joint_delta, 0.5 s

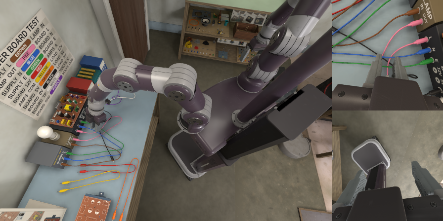R joints 52 -7 17 140 0 30 -31, 189 -353 226, 0 0 -100, -35 -94 0, 94. L joints 43 31 52 59 -48 36 105, 345 585 85, -16 44 -88, 94 33 -1, 24. Torso joints 753. Base. Camera -81 448 872, 35 -27 -90, -56 -83 4

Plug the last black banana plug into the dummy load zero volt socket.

L530511499479543590617497 B500500500
